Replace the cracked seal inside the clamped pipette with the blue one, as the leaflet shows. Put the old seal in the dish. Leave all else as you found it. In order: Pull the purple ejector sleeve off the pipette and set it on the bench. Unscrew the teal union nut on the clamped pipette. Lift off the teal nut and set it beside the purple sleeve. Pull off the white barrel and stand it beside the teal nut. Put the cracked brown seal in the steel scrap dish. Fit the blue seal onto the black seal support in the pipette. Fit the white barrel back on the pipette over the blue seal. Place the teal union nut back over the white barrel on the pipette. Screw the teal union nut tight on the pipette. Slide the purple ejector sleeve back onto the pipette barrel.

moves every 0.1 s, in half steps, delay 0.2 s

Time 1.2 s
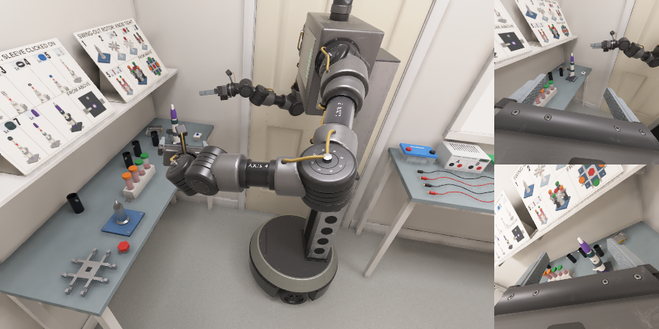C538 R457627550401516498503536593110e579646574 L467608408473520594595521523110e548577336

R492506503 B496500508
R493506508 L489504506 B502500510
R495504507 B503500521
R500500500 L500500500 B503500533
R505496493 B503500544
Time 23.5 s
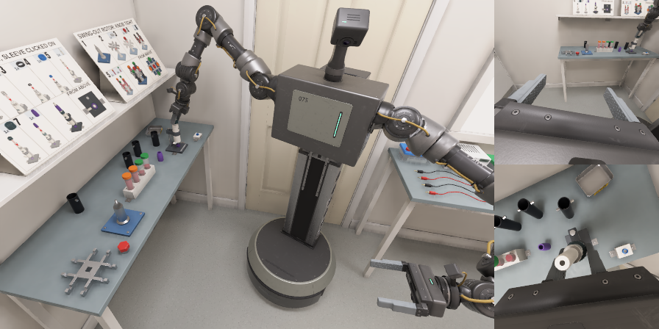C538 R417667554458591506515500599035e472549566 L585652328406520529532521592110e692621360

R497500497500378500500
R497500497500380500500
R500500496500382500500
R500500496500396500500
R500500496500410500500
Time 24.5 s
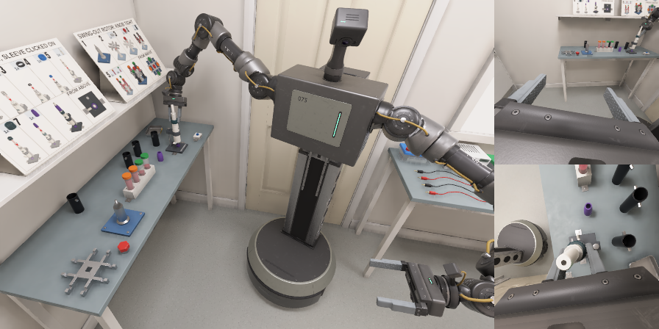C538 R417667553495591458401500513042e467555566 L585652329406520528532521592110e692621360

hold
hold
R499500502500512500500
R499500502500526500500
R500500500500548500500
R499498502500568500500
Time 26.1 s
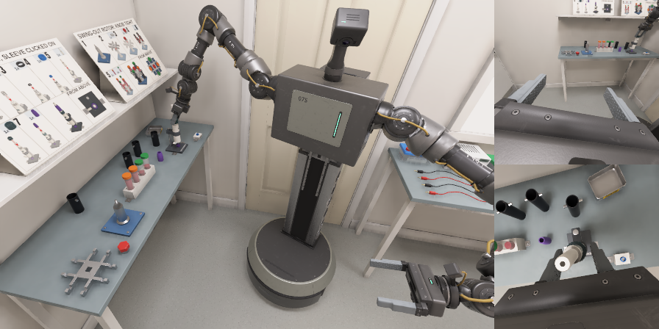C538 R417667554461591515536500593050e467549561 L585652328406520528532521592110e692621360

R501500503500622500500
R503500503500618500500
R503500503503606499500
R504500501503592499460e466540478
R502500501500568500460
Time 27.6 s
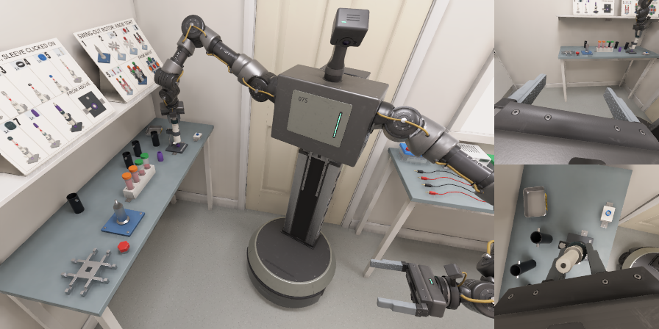C538 R417667555479591537586500551035e458554554 L585652328406520529532521592110e692621360

R499500497500386500500
R499500497500388500500
R499500497500386500500
R499500497500382500500
R499500497500380500500
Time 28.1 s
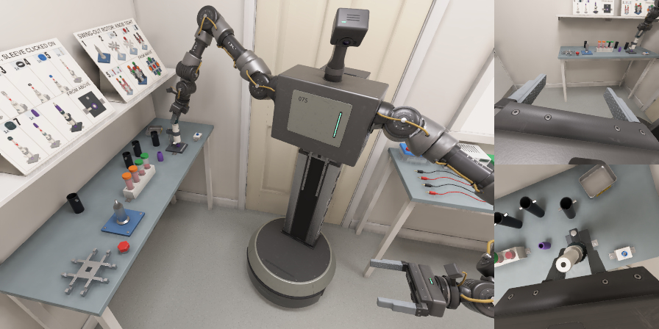C538 R417667554458591500501500600035e474549568 L585652329406520529532521592110e692621360

R501500498500378500500
R501500498500380500500
R501500498500392500500
R501500498500406500500
R501500498500426500500
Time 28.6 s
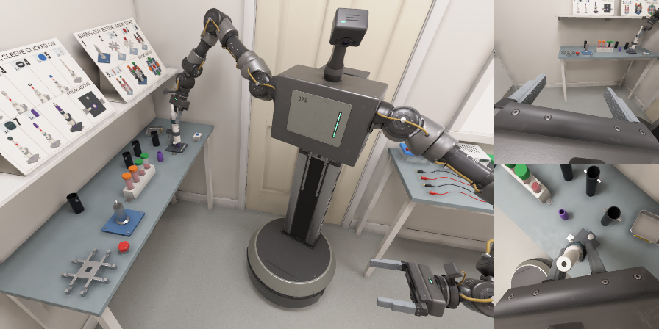C538 R417666553475591466419500559035e474553570 L585652329406520528532521592110e692621360

R500500500500446500500
R500500500500468500515
hold
hold
R500500500
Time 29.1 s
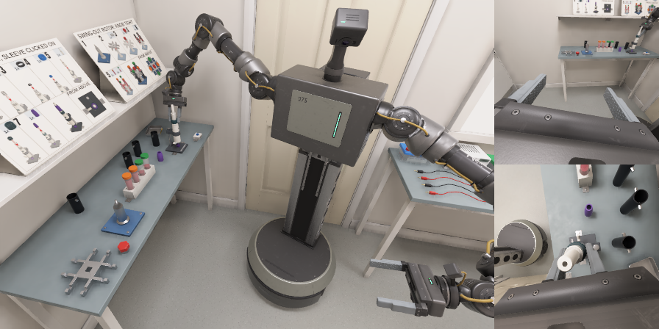C538 R417666553495590458401500512035e467556566 L585652328406520528532521592110e692621360

hold
hold
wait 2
R500500500501512498500
R500500500501526498500
R500500500500548500500
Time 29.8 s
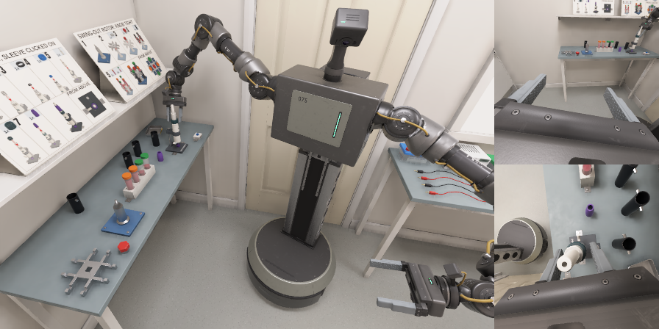C538 R417667553494591458401500515050e467556567 L585652328406520528532521592110e692621360

R499498502502568501500
R499498502502590501500
R497498501500606500500
R497500501500616500500
R497500501500620500500
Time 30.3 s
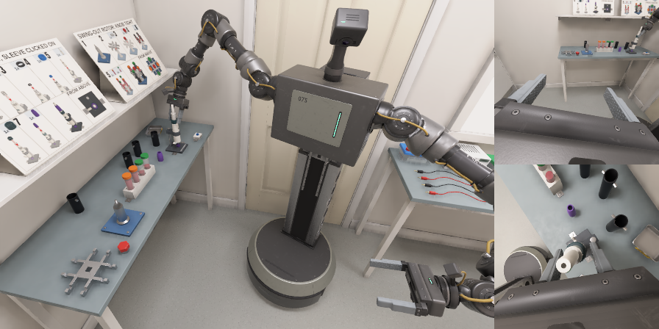C538 R417666554470591471431500572050e476552571 L585652329406520528532521592110e692621360

R499500504502620501500
R499500504502618501500
R499500502500616500500
R499500502500616500500
R499500502500618500500
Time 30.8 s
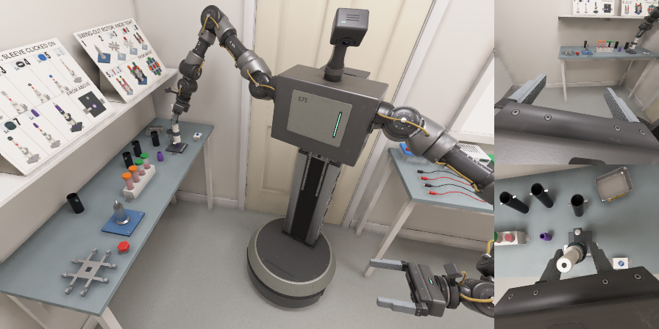C538 R417666554460591511527500596050e471549565 L585652328406520528532521592110e692621360

R501502503502620501500
R501502503502622501500e433538446
R503500503500620500500
R503500503500606500500
R504500501501590498460
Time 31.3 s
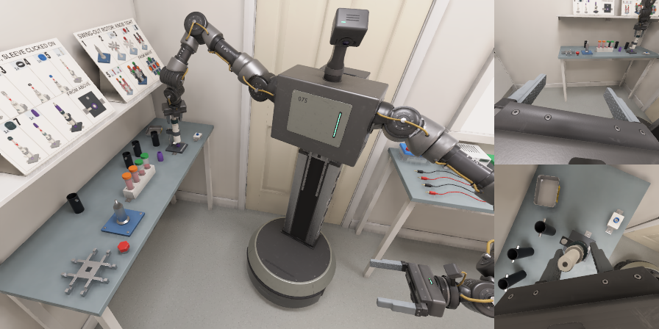C538 R417666554489591541597500526050e455556551 L585652328406520528532520592110e692621360

R504500501501568498460
R503500499500546500460
R500500500500516500463
R498500499500488500500
R498500499499460502500
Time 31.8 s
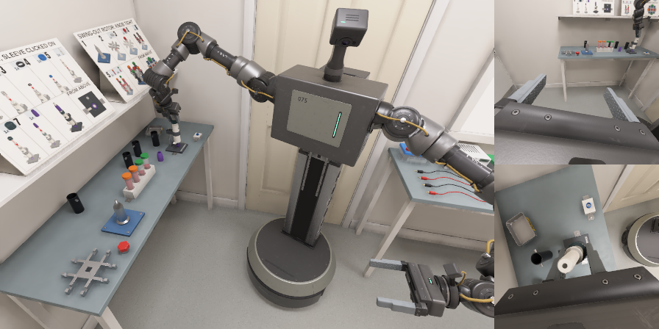C538 R417666555512591541597499474034e450564549 L585652329406520528532521592110e692621360

R498500499500438500500
R496500499500416500500
R496500499500398500500
R496500499500386500500
R496500499498380499500
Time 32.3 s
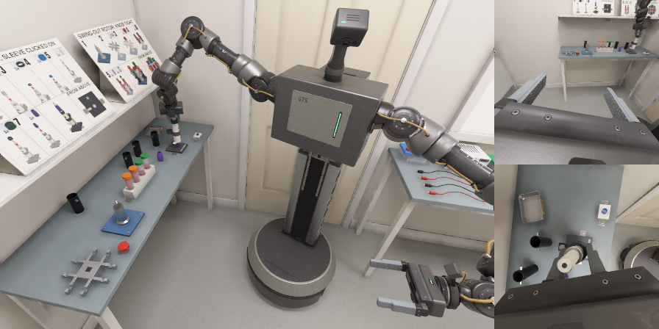C538 R417666555487591541595500531034e455556552 L585652328406520529532521592110e692621360

R497500497498380499500
R499500497498384499500
R499500497498386499500
R499500497498386499500
R499500497498382499500
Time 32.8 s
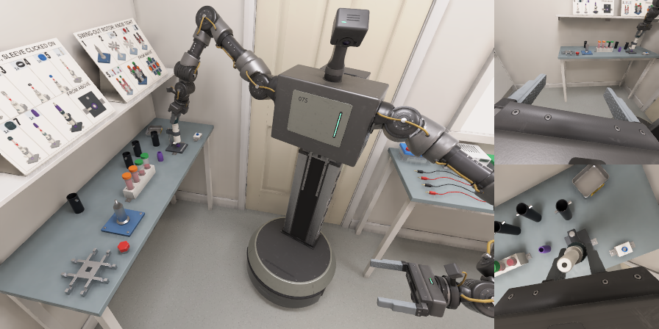C538 R416666554459591509521500598034e472549566 L585652328406520529532521592110e692621360

R501500498500380500500
R501500498500378500500
R501500498500382500500
R501500498500392500500
R501500498500406500500
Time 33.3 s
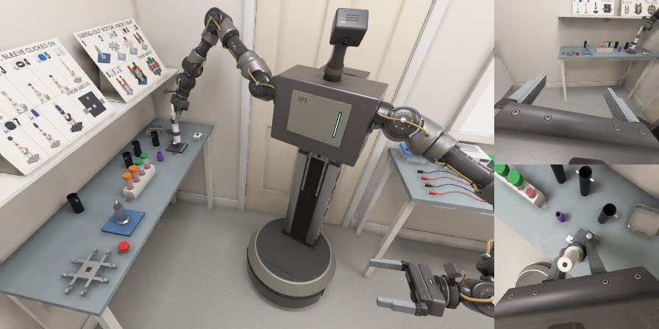C538 R417666553475591466419500559034e476552572 L585652329406520528532521592110e692621360

R500500500500426500500
R500500500500448500500
R500500500500468500516
hold
hold
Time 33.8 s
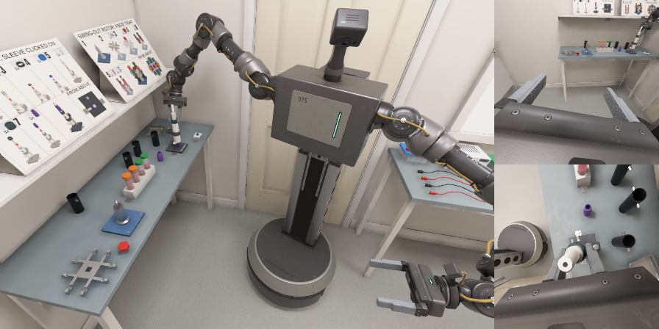C538 R417666553494591458401500513034e468555567 L585652328406520528532521592110e692621360

hold
hold
hold
R500500500501512498500
R500500500501526498500
R499500502500548500500
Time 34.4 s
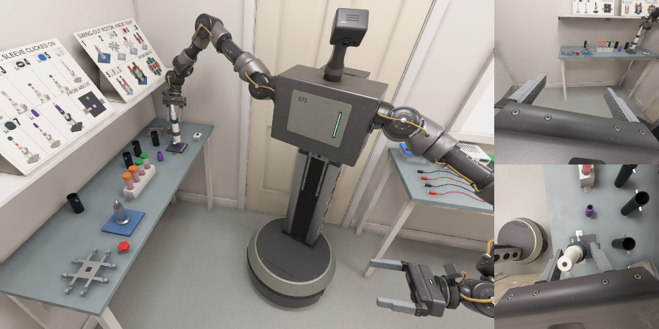C538 R417666553493591458402501518050e468555567 L585652328406520528532521592110e692621360

R499500502502568501500
R499500502500588500500
R499498502500604500500
R499498502500614500500
R499500502502620501500
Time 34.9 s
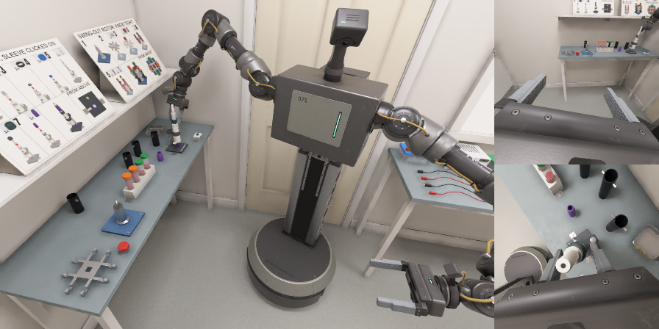C538 R417666554470591470430501572050e476552572 L585652329406520528532521592110e692621360

R497500501502622501500
R497500501502620501500
R499500504500618500500
R499500504500614500500
R501502503500616500500
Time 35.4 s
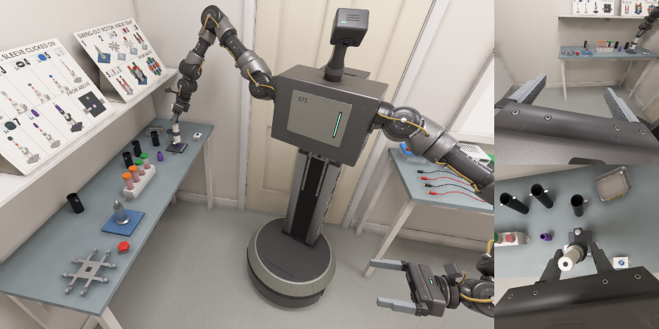C538 R417666554461591515537500593050e471549565 L585652328406520528532521592110e692621360

R501502503502620501500
R501500503502622501500e433538446
R501500503500620500500
R504500501500606500500
R504500501500592500460
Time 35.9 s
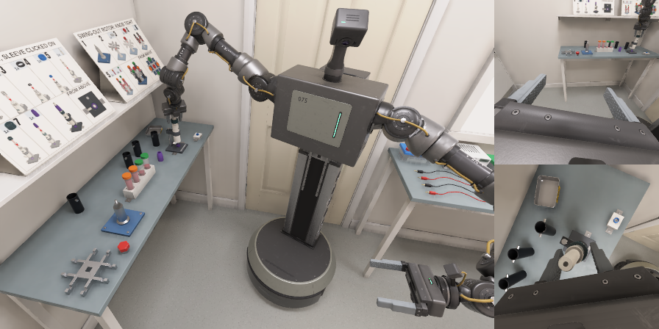C538 R417666554489591541597500526050e455556552 L585652328406520528532520592110e692621360

R504500501501566498460
R502500501501546498460e483516484
R500500500502516501465
R500500500502488501500
R497500501500460500500
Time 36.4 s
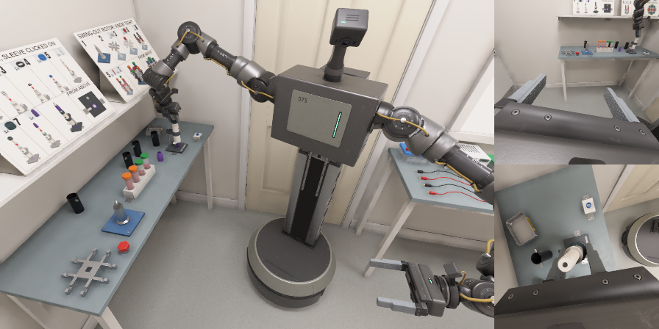C538 R417666555512591541596500473034e449563548 L585652328406520528532521592110e692621360

R497500501500438500500
R497500501500416500500
R496500500500398500500
R496500499498386499500
R496500499498382499500e559456541
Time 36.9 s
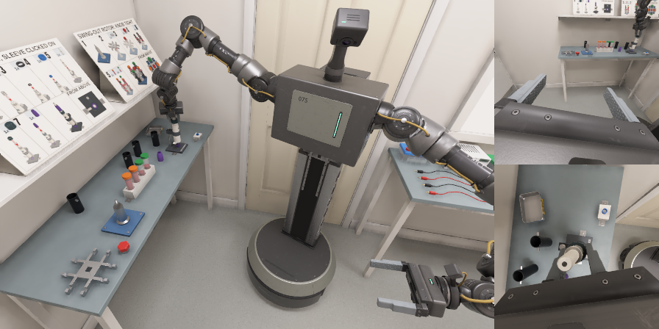C538 R417666555487590540595500532034e455555551 L585652328406520529532521592110e692621360

R496500499498380499500
R498500499498386499500
R499500497498388499500
R499500497500384500500
R499500497500380500500
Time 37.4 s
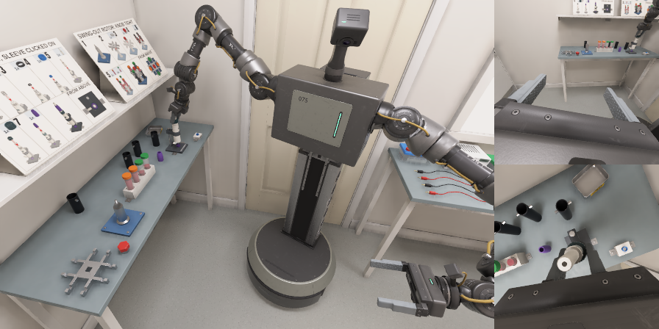C538 R417666554459591509522500598034e471548565 L585652328406520529532521592110e692621360

R499500497500380500500
R499500497500380500500
R501500498500380500500
R501500498500392500500
R501500498500408500500
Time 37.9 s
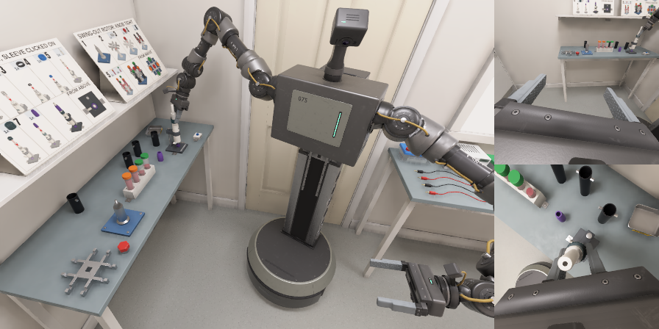C538 R417666554472591468425500566034e475551571 L585652329406520528532521592110e692621360

R501500498500426500500
R500500500501448498500
R500500500501468498516
hold
hold
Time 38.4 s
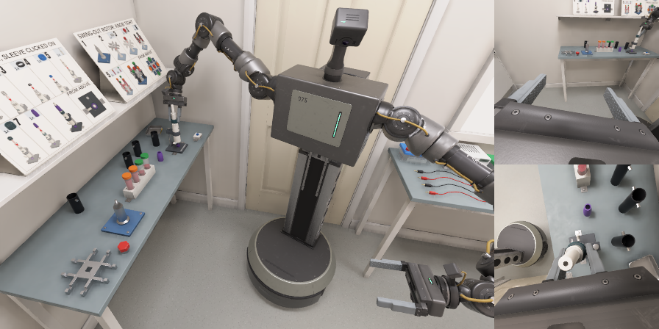C538 R417666553494591458401500514034e467555566 L585652328406520528532521592110e692621360

hold
R500500500500500500500
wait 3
R500500500500512500500
R500500500500528500500
R500500500500548500500
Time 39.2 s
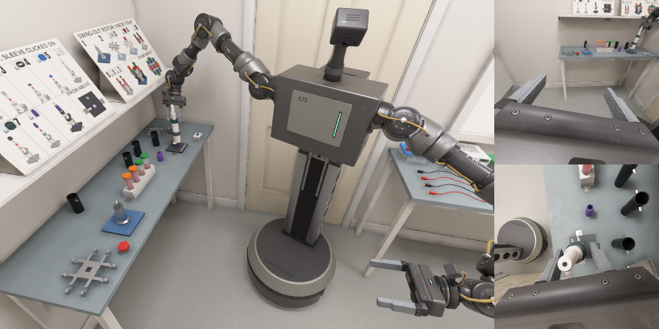C538 R417666553495591458401500513050e467555566 L585652328406520528532521592110e692621360

R499500502500568500500
R499500502500590500500
R499498502500604500500
R499498502500616500500
R499500502500620500500
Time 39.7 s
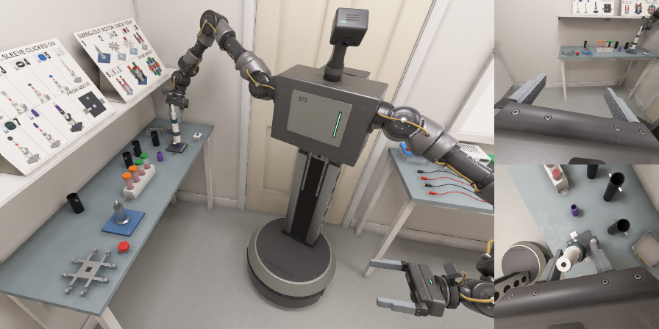C538 R417666554473591468424500565050e476551571 L585652329406520528532521592110e692621360

R499500502500622500500
R499500502500618500500
R497500501502618501500
R499500504503616499500
R499500502501618498500
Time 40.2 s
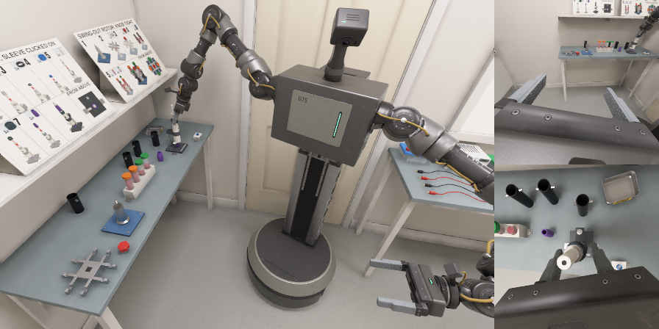C538 R417666554459591507517500599050e471548564 L585652328406520528532521592110e692621360

R501500503500622500500
R501502503502620501500
R503502503502618501500
R503500503500608500500
R504500501500590500460
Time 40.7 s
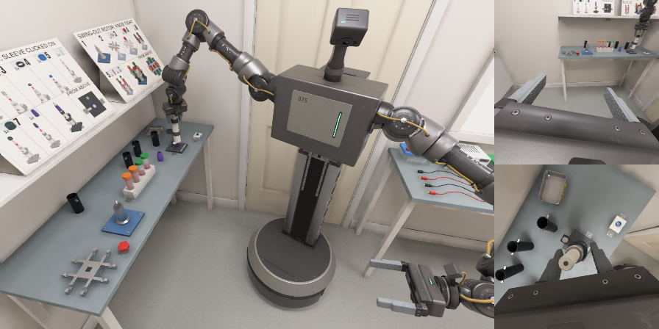C538 R417666554485591539593500536050e455556551 L585652328406520528532521592110e692621360

R502500501500566500460
R503500499500544500460
R502500501502518501460
R500500500502490501490
R499500502500460500490e510476497
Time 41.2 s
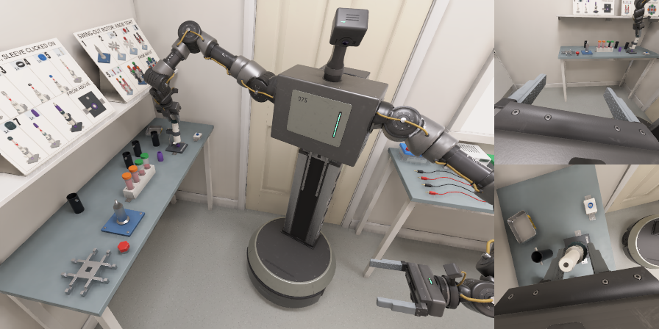C538 R417666555511591540596500473035e450563549 L585652328406520528532521592110e692621360

R497500501500436500490
R497500501500414500500
R497500501500400500500
R496500500500386500500
R496500499498380499500
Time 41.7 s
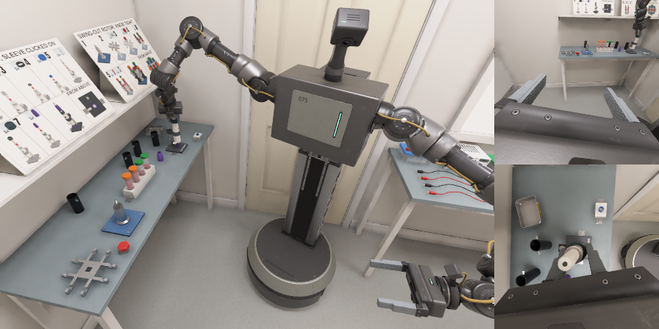C538 R417666555491591541597500522035e455555551 L585652328406520529532521592110e692621360

R496500499498380499500
R498500499500384500500
R498500499500386500500
R499500497498386499500
R499500497498382499500
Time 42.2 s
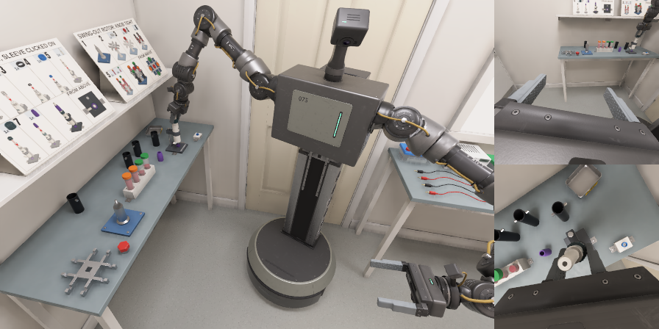C538 R417666554460591513531500595035e472548565 L585652328406520529532521592110e692621360

R499500497500378500500
R501500498500380500500
R501500498498382499500
R501500498498390499500
R501500498500406500500
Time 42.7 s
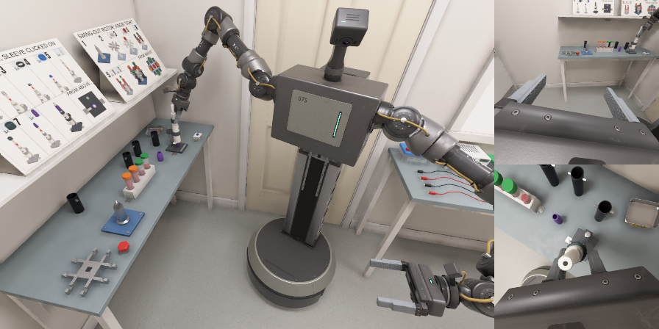C538 R417666554472591469426500567035e476551571 L585652329406520528532521592110e692621360

R501500498500426500500
R501500498500448500500
R500500500500468500515
hold
R500500500500496500500
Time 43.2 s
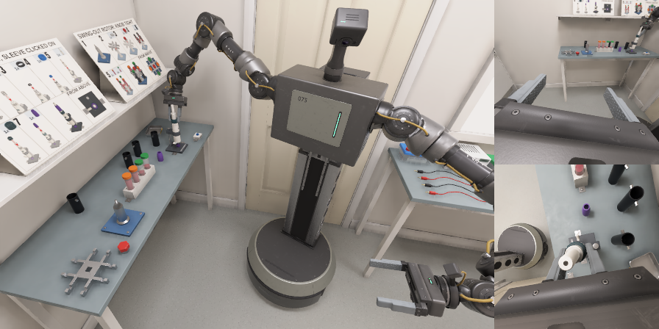C538 R417666553493591459401500515035e468555566 L585652328406520528532521592110e692621360

hold
hold
hold
R500500500500512500500
R498500499500528500500
R498500499500550500500
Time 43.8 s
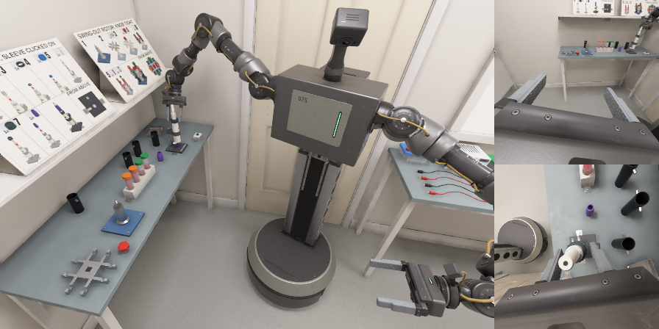C538 R417666553494591458401500514050e468555566 L585652328406520528532521592110e692621360

R499498502500568500500
R499500502500590500500
R499498502500604500500
R499500502500616500500
R499500502500620500500
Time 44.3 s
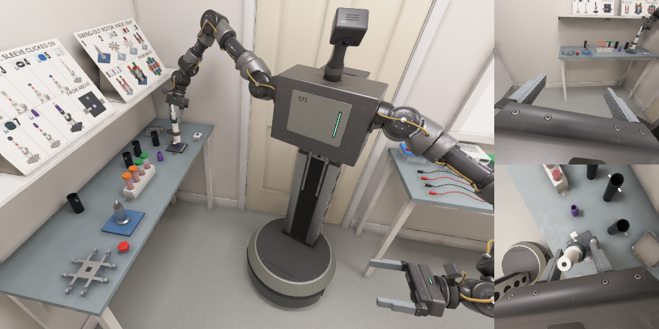C538 R417666554470591471431500572050e476551571 L585652329406520528532521592110e692621360

R499500502501620498500
R499500504501620498500
R497500503502616501500
R499500502502616501500
R499500502502616501500
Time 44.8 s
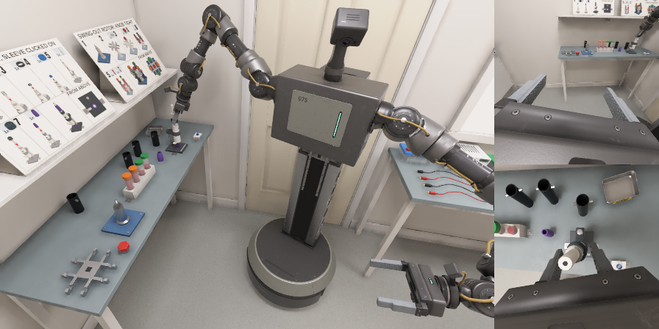C538 R417666554459591507518500598050e471548565 L585652328406520528532521592110e692621360

R501500503500620500500
R501502503500622500500
R501502503501618498500
R504502501503604499500
R504500501502590501460e466540478
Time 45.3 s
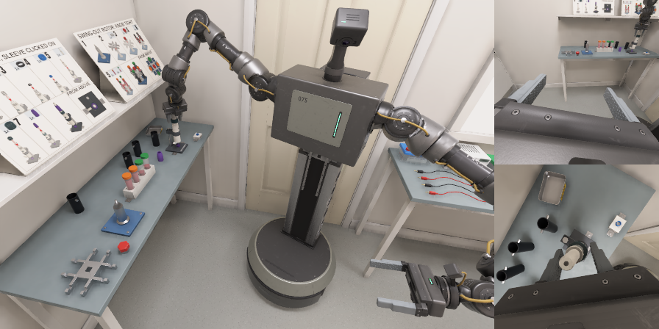C538 R417666554485591539594500535050e455556552 L585652328406520528532521592110e692621360

R504500501502566501460
R502498501500546500460
R502498501500518500460
R499500502500490500490
R499500502500460500490
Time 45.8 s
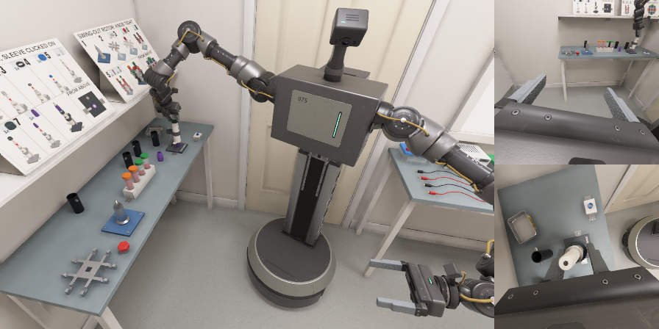C538 R417666554512591541596499473036e450563549 L585652328406520528532521592110e692621360

R497500501500436500490
R497500501500414500500
R496500500498398499500
R496500500498386499500
R496500500498380499500
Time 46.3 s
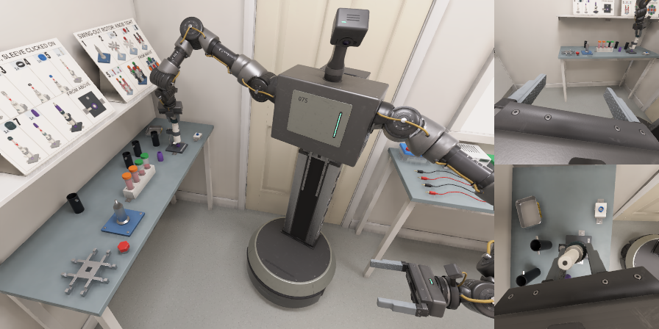C538 R417666554487591540595500532035e455556552 L585652328406520529532521592110e692621360

R496500499498380499500
R496500499500386500500
R496500499500386500500
R496500499498386499500
R499500497498382499500
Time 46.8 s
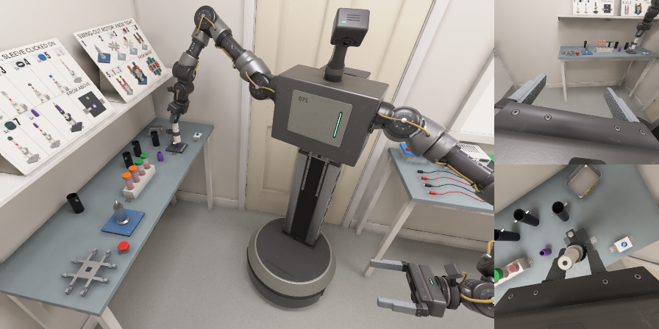C538 R417666554460591513531500595035e472549566 L585652328406520529532521592110e692621360

R499498497500378500500
R499496497498380499500
R499496497498380499500
R499494497500392500500
R499492497498406499500
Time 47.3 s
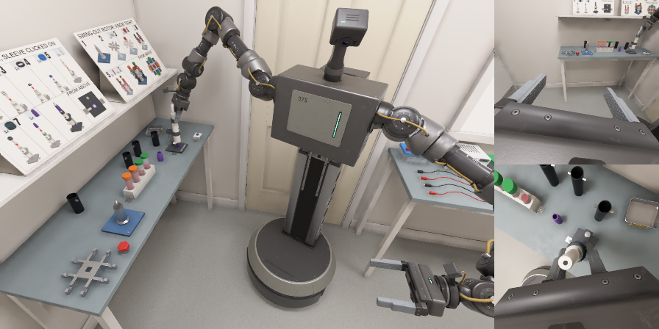C538 R417665554469591472433500574035e477551572 L585652329406520528532521592110e692621360

R501496498498426499500
R503500499498448499500
R502500501500468500500
R500500500500486500500
hold
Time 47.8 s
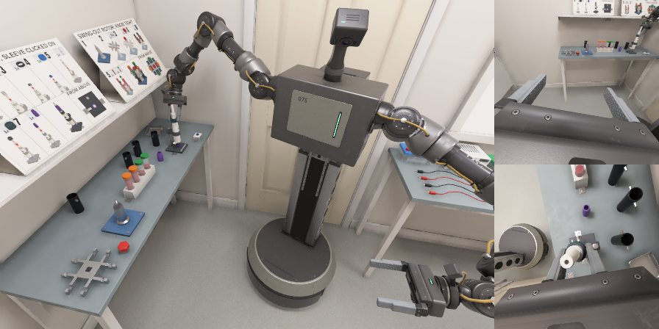C538 R417665553494591458401501516035e468554567 L585652328406520528532521592110e692621360

hold
hold
R500494500
R500490500
R502480501
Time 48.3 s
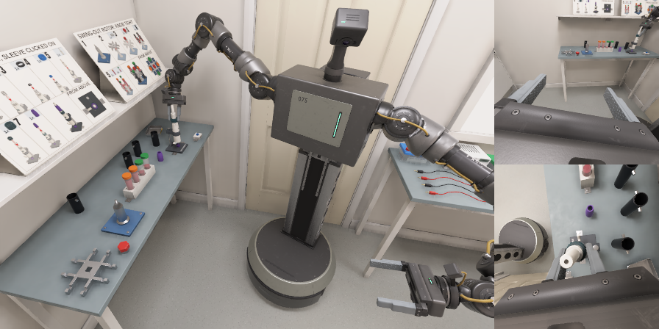C538 R417664553495591458401500512035e468554567 L585652328406520528532521592110e692621360

R502474501500502500500
R500466500500514500500
R498462499500530500500
R498456499500544500500
R500448500500554500500
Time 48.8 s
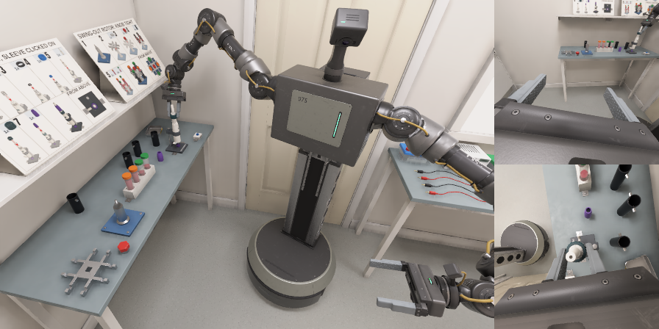C538 R417656553490591459403501526035e472549567 L585652328406520528532521592110e692621360

R500444500500558500500
R499446502500558500500
R499452502500552500500
R500458500500544500500
R500468500500534500500
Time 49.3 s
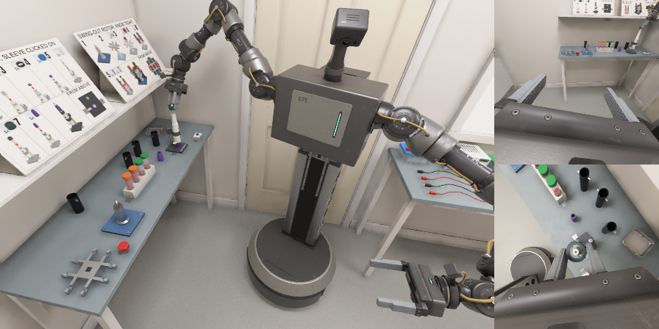C538 R417643554472591469427500568035e486539568 L585652328406520528532521592110e692621360

R499476502500526500500
R497486501500514500500
hold
hold
R500502500500500500500
